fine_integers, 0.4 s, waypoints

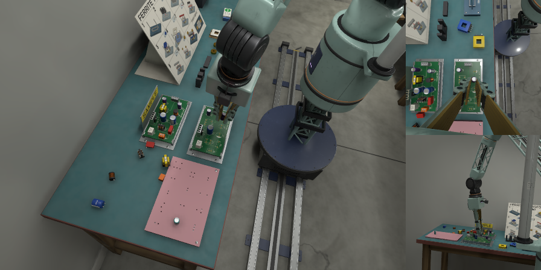R 450 506 90, 3 -18 -98, -99 12 -5, 14. Base. Camera 418 1045 772, 9 -54 -84, -96 -28 7
44985,50646,9042,20076,-22704,2373,1437,0,0,0

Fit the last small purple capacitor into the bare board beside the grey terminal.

44521,48640,7042,19899,-19818,4469,0,4,59,0
